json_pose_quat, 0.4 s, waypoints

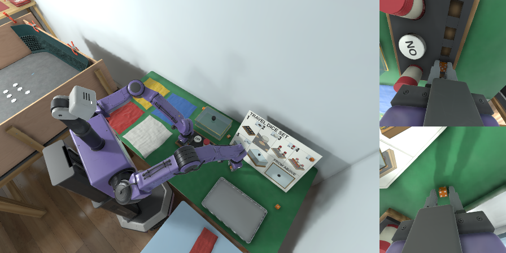R 607 -359 24, 0 0 -100, -28 -96 0, 32. L 470 -72 42, -1 0 -100, -96 -27 1, 18. Base. Camera 198 -580 1146, 28 46 -84, 82 -57 -4
{"right": {"position": [0.607, -0.359, 0.024], "rotation": [0.001, -0.990, 0.139, -0.002], "gripper": 0.032}, "left": {"position": [0.470, -0.072, 0.042], "rotation": [0.001, 0.796, -0.605, -0.004], "gripper": 0.018}, "base": [0.000, 0.000, 0.000]}

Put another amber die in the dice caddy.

{"right": {"position": [0.608, -0.360, 0.023]}, "left": {"position": [0.470, -0.072, 0.039], "gripper": 0.012}}
